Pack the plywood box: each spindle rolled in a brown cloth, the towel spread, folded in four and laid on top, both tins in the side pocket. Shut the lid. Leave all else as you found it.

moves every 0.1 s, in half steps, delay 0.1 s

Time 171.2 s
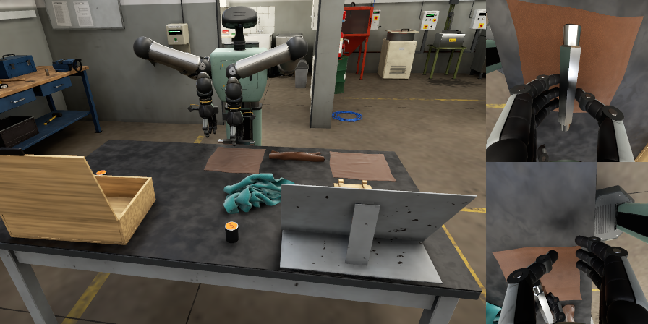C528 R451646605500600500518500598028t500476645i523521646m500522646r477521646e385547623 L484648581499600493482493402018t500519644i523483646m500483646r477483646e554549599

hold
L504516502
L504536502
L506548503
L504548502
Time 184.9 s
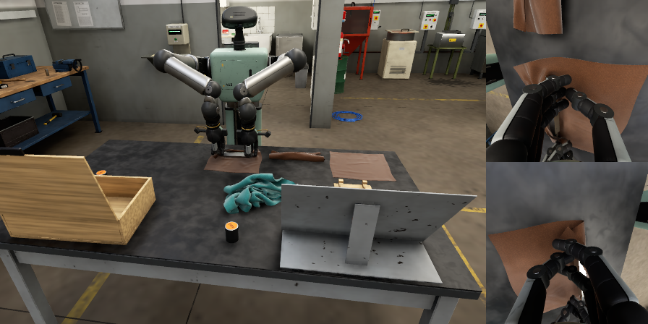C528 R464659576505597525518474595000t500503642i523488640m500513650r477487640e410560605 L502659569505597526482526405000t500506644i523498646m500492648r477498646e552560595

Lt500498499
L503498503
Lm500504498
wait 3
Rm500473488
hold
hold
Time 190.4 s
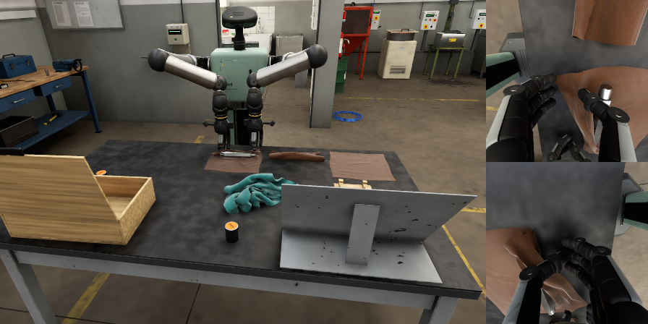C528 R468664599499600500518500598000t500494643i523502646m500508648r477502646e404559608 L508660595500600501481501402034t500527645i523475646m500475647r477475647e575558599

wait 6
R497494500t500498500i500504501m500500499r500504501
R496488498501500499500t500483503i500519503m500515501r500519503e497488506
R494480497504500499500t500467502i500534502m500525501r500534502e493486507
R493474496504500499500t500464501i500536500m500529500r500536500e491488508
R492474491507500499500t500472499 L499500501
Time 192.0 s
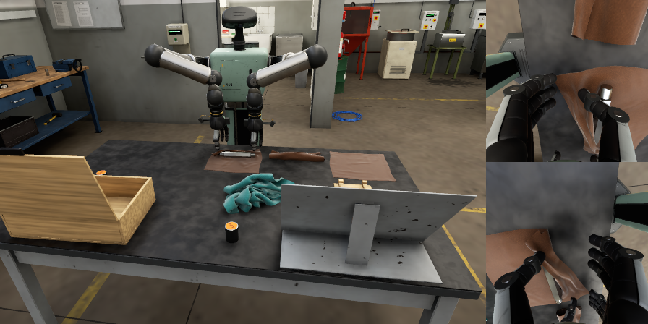C528 R464655594502599510518489598071t500455645i523543647m500543647r477542647e399554611 L508660595500600501481501402034t500527645i523475646m500475647r477475647e575558599

R488490476510500499500
R488496476510500499500m500499500
R489500474510500499500
R491504473509500497500
R492510474507500499500
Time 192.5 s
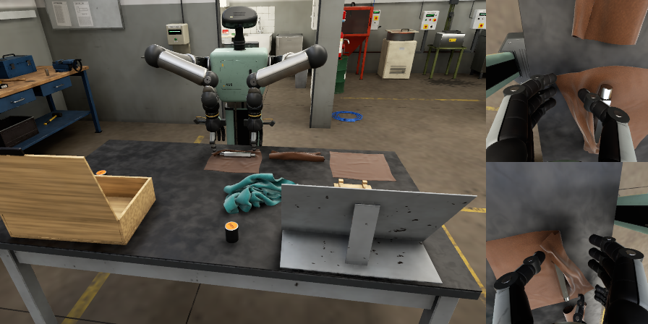C528 R461654587504598520518479596071t500455645i523543647m500543647r477543647e400555610 L508660595500600501481501402034t500527645i523475646m500475647r477475647e575558599

R492516480506500500500
R495518486504500499500
R498518489
R497518494501500501500
R499516496
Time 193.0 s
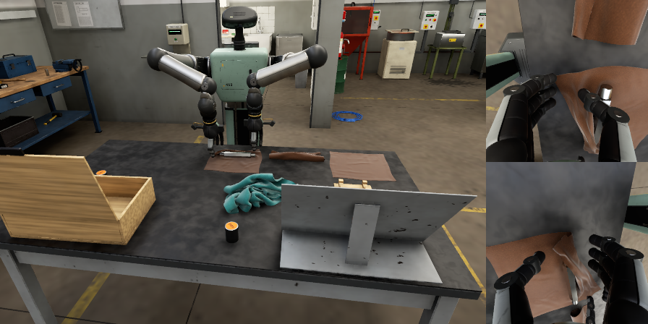C528 R460658582505597525518475595071t500455645i523543647m500543647r477543647e403559608 L508660595500600501481501402034t500527645i523475646m500475647r477475647e575558599

R500512497500500500500
R500508500
hold
hold
hold
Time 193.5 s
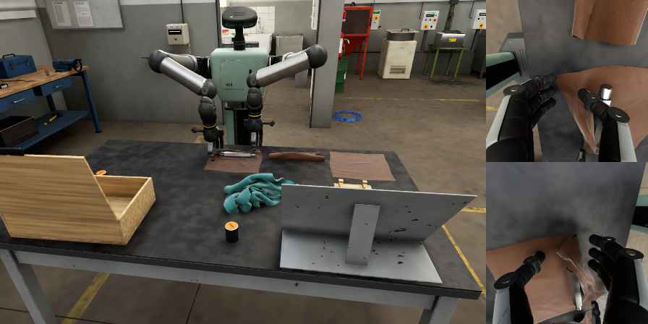C528 R460661582504597525518474595071t500455645i523543647m500543647r477543647e404560607 L508660595500600501481501402034t500527645i523475646m500475647r477475647e575558599

R501498507
R501498513
R504500519
R505500526
R505500528
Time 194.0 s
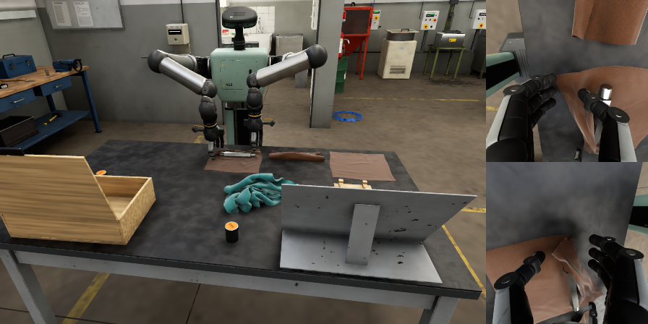C528 R460661585504597525518474595071t500455645i523543647m500543647r477543647e402560608 L508660595500600501481501402034t500527645i523475646m500475647r477475647e575558599

R505500528e494496503
R506500530
R505498531
R505498531
R506498530
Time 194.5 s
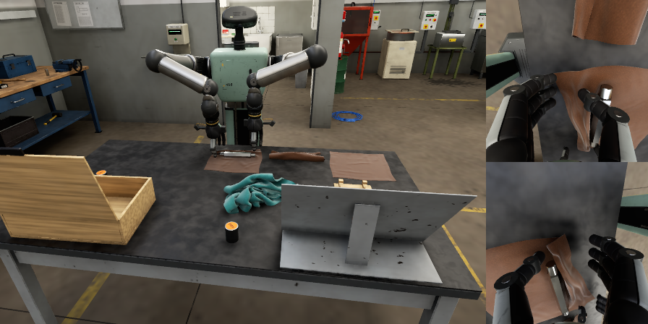C528 R462661593504597525518475595071t500455645i523543647m500543647r477543647e400560609 L508660595500600501481501402034t500527645i523475646m500475647r477475647e575558599

R508500529
R508500529
R508498529
R509498527
R510498529
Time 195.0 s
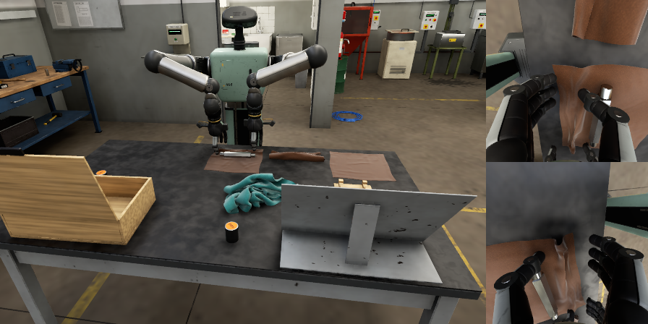C528 R464661600504597525518475595071t500455645i523543647m500543647r477543647e399560609 L508660595500600501481501402034t500527645i523475646m500475647r477475647e575558599

R510500529
R510500529
R510498529
R511498526
R509498524
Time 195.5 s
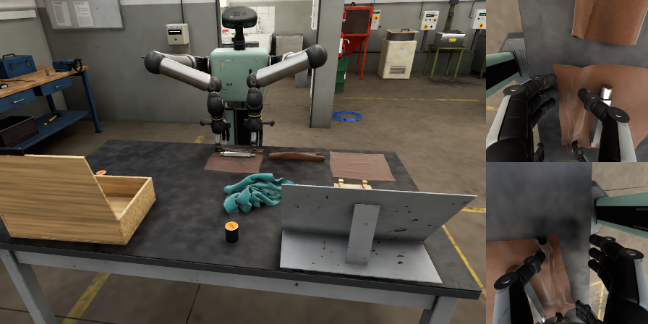C528 R467661607504597525518475595071t500455645i523543647m500543647r477543647e399561609 L508660595500600501481501402034t500527645i523475646m500475647r477475647e575558599

R508500523
R505500520
R504500516
R504498510
R503498506
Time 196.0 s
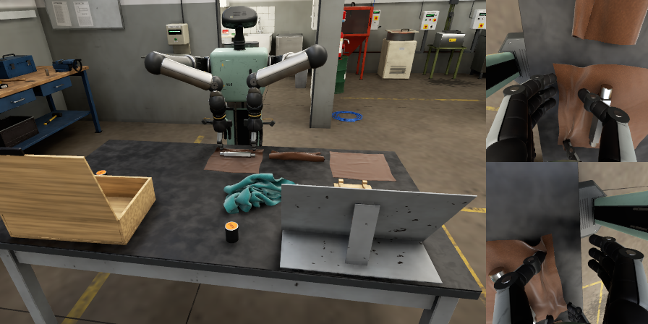C528 R468661611504597525518475595071t500455645i523543647m500543647r477543647e399562609 L508660595500600501481501402034t500527645i523475646m500475647r477475647e575558599

hold
hold
R499496499t500502500i500498500m500499500r500498500
R500492494496500501500t500505500i500495500m500495500r500495500e504488502 L500500500
R500488492493500501500t500509500i500492500m500492500r500492500e506482503 L500500497
R500488489490500501500t500511500i500489500m500489500r500489500 L499500496
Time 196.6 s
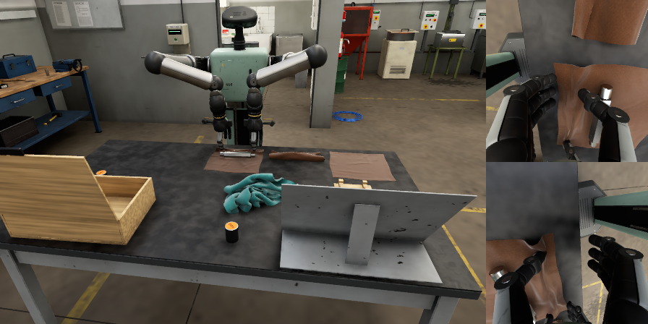C528 R468661610504597523518476596066t500457645i523540647m500541647r477540647e399560609 L508661595500600501481501402034t500527645i523475646m500475647r477475647e575558599

R500490486489500502500t500512500i500488500m500488500r500488500 L499500496
R499492484489500502500t500512500i500488500m500488500r500488500
R499494484489500502500t500503499i500498499m500498499r500498499 L499500499
R499496484489500502500t500512497i500494498m500493498r500493498 L499502499
R501498483490500501500t500502500i500497500m500497500r500497500 L500502497
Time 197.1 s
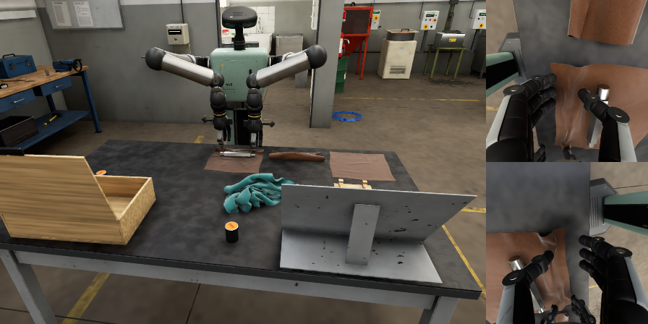C528 R468659605502599513518486597040t500470645i523527646m500528647r477527647e401557609 L508661594500600501481501402034t500527645i523475646m500475647r477475647e575558599

R501500483490500501500t500501500i500500501m500499500r500500501 L500502497
R499504484489500502500t500509498i500495499m500495499r500495499 L499504499
R499508487490500501500t500500501i500499500m500499500r500499500 L500504500
R500510489491500503500t500503500i500498500m500498500r500497500 L500504500
R500512492493500501500t500497502i500501501m500501501r500501501 L499504501
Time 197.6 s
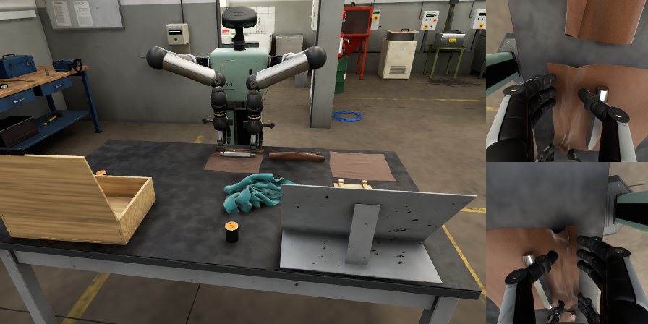C528 R468660600501600504518496598029t500476644i523523646m500523646r477523646e402557609 L508662593500600501481501402034t500527645i523475646m500475647r477475647e574559599

R500514494494500500500 L500504503e494498500
R500514497496500501500 L500502503
R500510500r500501500 L500500503
R500504500497500500500
R500502500 L501500501
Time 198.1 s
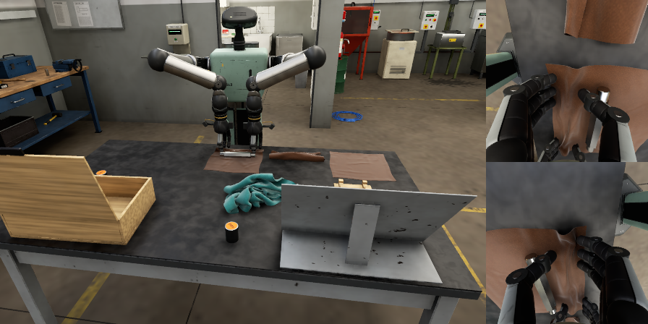C528 R468663599499600501518499598033t500474645i523524647m500524647r477523647e403559608 L508663593500600501481501402034t500527645i523475646m500475647r477475647e574559599

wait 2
R500498503
hold
R500500503 L500500500
R499502501 L499502499
R499504501 L499504499
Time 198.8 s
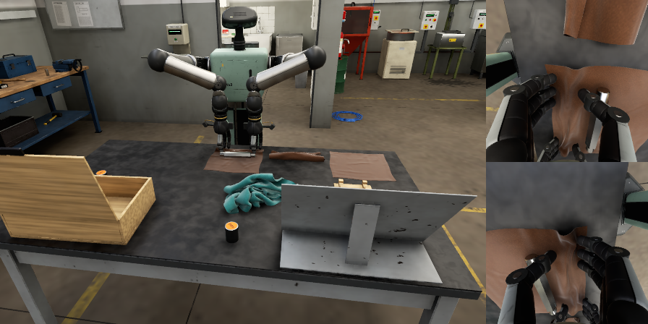C528 R468664598500600500518500598033t500474645i523524647m500524647r477524647e403559608 L508664592500600501481501402034t500527645i523475646m500475647r477475647e574559598

R500504500 L499504501
R501504501 L500504503
R500504503
L500504503
Rt500501499 L500504503
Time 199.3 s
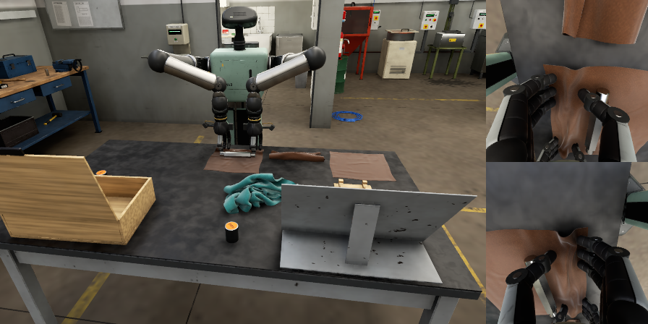C528 R468665598500600500518500598033t500474645i523524647m500524647r477524647e403560608 L508664592500600500481500402034t500527645i523475646m500475647r477475646e574560598

R500504503
hold
Lt500500501m500499500
Rm500501500
Rr500501500
hold
Rt500501500i500499500m500499500r500499500 Lt500498500i500501500m500501500r500501500
R499502499t500504500i500496500m500496500r500496500 L500504500t500495500i500505500m500505500r500505500
R499502496
R499504496i500496500m500496500r500496500 L499502499t500495500i500505500m500505500r500505500
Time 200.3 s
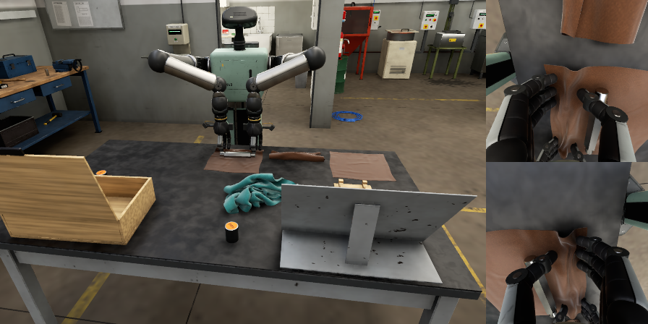C528 R468665598500600500518500598028t500476644i523522646m500522646r477522646e403560608 L508664591500600500481500402030t500524645i523477646m500477647r477477646e574560598

R499504496t500504500i500496500m500496500r500496500 L500502497t500495500i500505500m500505500r500505500
R499502496m500496501r500496501 L499504496t500495500i500505500m500505500r500505500
R497502497t500504501i500497501m500496501r500496501 L499504496t500495500i500505500m500505500r500505500
R497504497i500497501m500496501r500496501 L500504497t500496500i500505500m500505500r500505500
R499504496t500504500i500496500m500495500r500495500 L500504497t500496500i500505500m500505500r500505500
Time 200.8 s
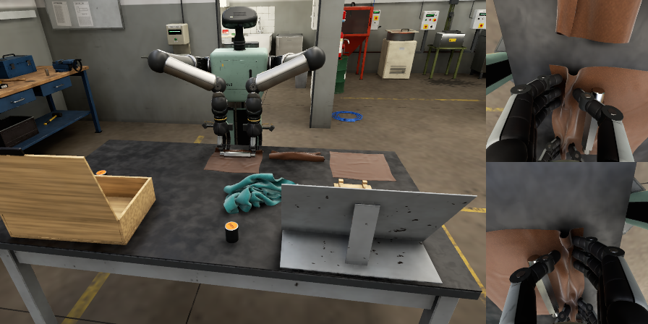C528 R468665597500600500518500598016t500482645i523516646m500515647r477515647e403560608 L507664590500600500481500402015t500517645i523485646m500485646r477485646e573560598

R499504496t500505500i500495500m500495500r500494500 L499504496t500496500i500505500m500505500r500505500
R497504494t500505500i500495500m500494500r500494500 L499504496t500496500i500505500m500504500r500505500
Rt500505500m500495500r500495500 L499504496t500496500i500504500m500504500r500504500
R497502497t500504500i500496500m500495500r500495500 L499502496i500504500m500504500r500504500
Rt500505500i500496500m500495500r500495500 L500504497t500496500i500504500m500505500r500504500
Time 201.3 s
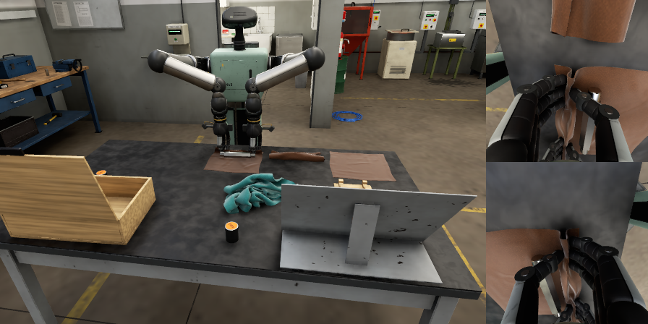C528 R467665595500600500518500598003t500488645i523510646m500508647r477508647e403560608 L507664588500600501481501402005t500512644i523491646m500489647r477491646e573560598

R500504500t500505500i500496500m500495500r500495500 Li500504500r500504500
Rt500505500i500496500m500495500r500495500 L501504501t500496500i500504500m500501500r500505500
R499504501t500501500i500496501m500499500r500495500 Lt500496500i500504500m500499500r500505500
R499504501i500496500 Lt500496500i500505500r500505500
Ri500495500 Lt500497499i500501499m500503499r500502499
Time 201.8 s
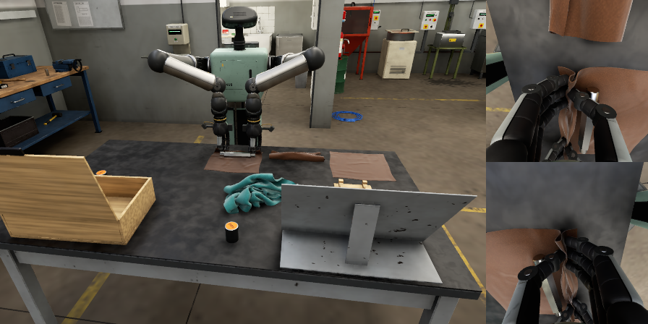C528 R467665595500600500518500598001t500489646i523505647m500507647r477502647e403560608 L507664588500600500481500402001t500509645i523497647m500490647r477497647e573560598

Rt500506498i500498499m500496499r500497499 Lt500489495i500505497m500508497r500505497
R500502503t500514494i500495498m500491497r500494497 L501502504t500482490i500508495m500513495r500509495
Rt500521489i500493495m500487494r500490494 Lt500480489i500509496m500514495r500510495
Rt500523488i500492495m500486494r500489494 L501504501
Ri500494497
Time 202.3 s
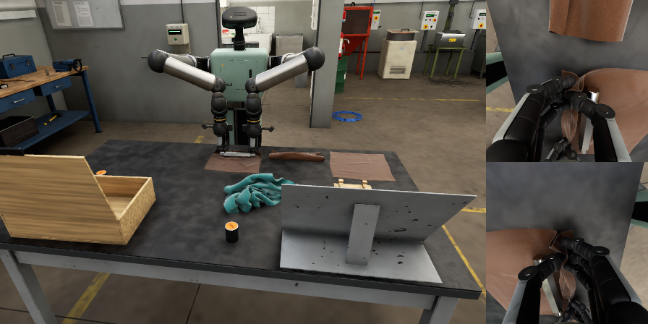C528 R467665595500600500518500598000t500491645i523497643m500508647r477498645e403560608 L507664588500600501481501402000t500507644i523506642m500490647r477501644e573560598

R497502503i500497499
Ri500499500
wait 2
R497500500 L501500501
R497496500 L501496499
R497490497503502500500 L500490497
R497484494 L500484494501498499500
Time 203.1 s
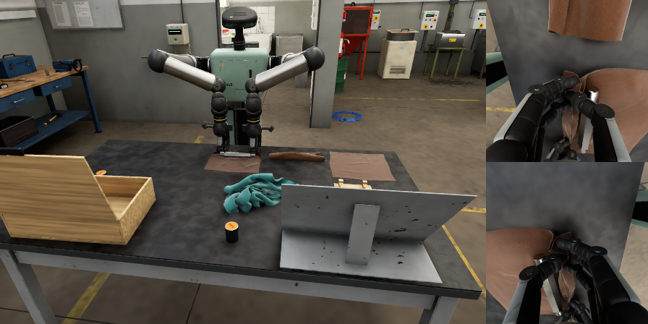C528 R468664594500600500518500598000t500493645i523494642m500509648r477497645e403560608 L506664588500600501481501402000t500506644i523507642m500490647r477502644e572560598

R497480491503500500500m500483493 L497480491503498497500
R496478490503500500500 L498480489503500497500
R495480486504502499500 L498480486504500499500
R496482484506502500500 L496482484506500500500
R496486484506500500500 L496486484506500500500
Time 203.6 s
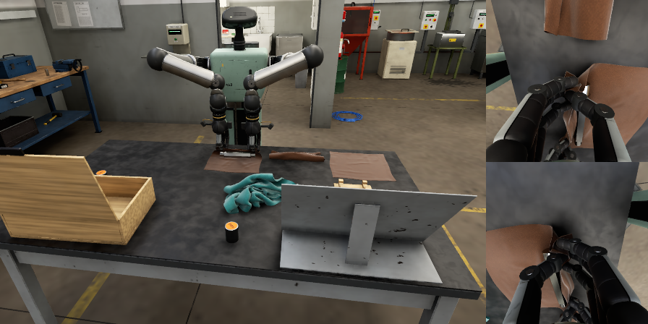C528 R467659591501600504519496598000t500493645i523494642m500510648r477497645e402557609 L506659584501600504482504402000t500506644i523507642m500490647r477504643e571557598

R496488481507500499500 L498490483507500499500
R495492480507500499500 L496492481507500499500
R495494480507500499500 L496494479507498499500
R495496480509500497500 L496496479509498497500
R495498480509500497500 L496498481509500497500
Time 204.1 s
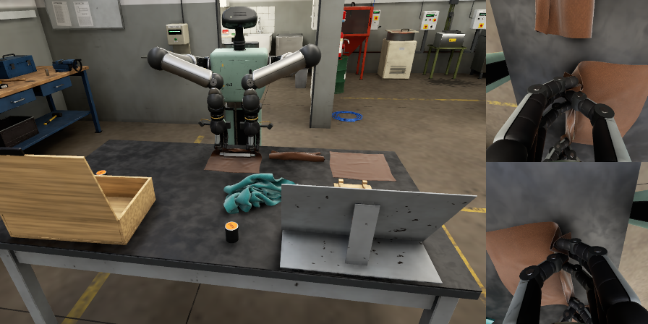C528 R466657586502599510519490598000t500493645i523494642m500510648r477497645e403557608 L505657580502599510482510402000t500506644i523507642m500489647r477504643e568557598

R494500479508500500500 L496500479509500497500
R494502479508500500500 L496502479509500497500
R495504480509500497500 L496502479507500499500
R495504480509500497500 L496504479507500499500
R495504480507500499500 L498504480507500499500e463500496
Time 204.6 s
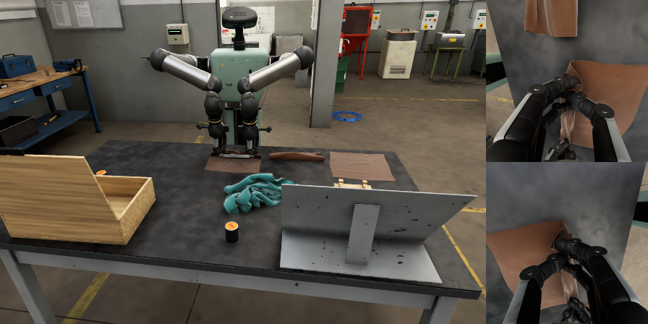C528 R465658580504598520518480596000t500493645i523494642m500510648r477497645e407559606 L503658573504598519482519404000t500506644i523507642m500489647r477504643e559559596

R495504483506500500500 L498504483507500499500e462496497
R496504487506500500500 L498502486504500499500r500503499e466496499
R498502489504502499500 L498502489504500499500e472498499
R497502491 L499502493
R497502494501500501500 L502502496
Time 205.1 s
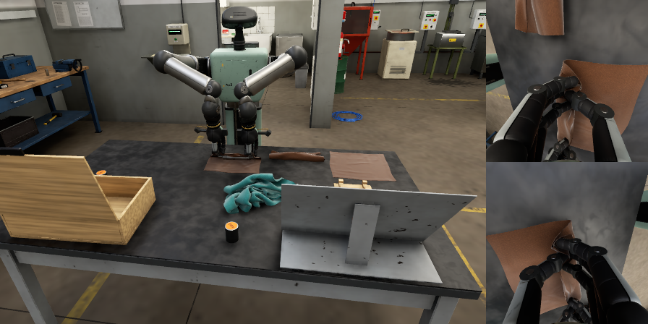C528 R464659575505597525518474595000t500493645i523494642m500510648r477497645e410560605 L502659569505597525482525405000t500506644i523507642m500489647r477504643e552558595

L501500499
R499498501500500500500
hold
hold
hold
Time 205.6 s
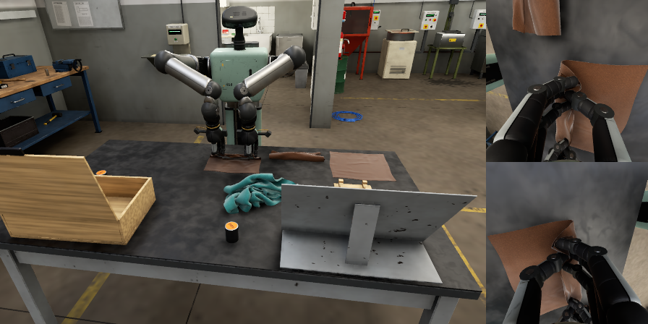C528 R464659575505596526518474595000t500493645i523494642m500510648r477497645e411561605 L502659568505597525482525405000t500506644i523507642m500489647r477504643e551558595

hold
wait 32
R497498497 L500498497
R497498491499502501500t500512493i500506502m500489495r500500499 L500498492t500490494i500494502m500510496r500497500
R496496487496502501500t500496498i500518504m500502497r500514501 L499498487497500500500t500506499i500481504m500498498r500484502
R493494484493500501500t500484500i500524504m500512498r500518501 L499496484494498500500t500518501i500473504m500489499r500480502
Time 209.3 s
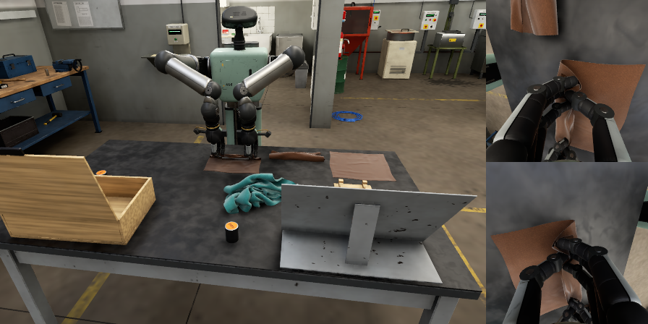C528 R464659573504597525518474595000t500493644i523496643m500510648r477498645e412561605 L502659566505597525482525405000t500506644i523504643m500489647r477503643e551558595

R495492486493500501500t500481501m500514499r500524501 L499492487493500501500t500520502i500479503m500487500r500475503
R499490490491500503500t500482501i500516501r500518501 L499488490491500503500t500517502i500484502
R499488493490500501500t500491501r500511501 L499488493491500503500t500509501r500490501
R500486494490500501500m500502500 L499488496491500503500m500498500
R500486497490500501500 L497486497490500501500t500501500
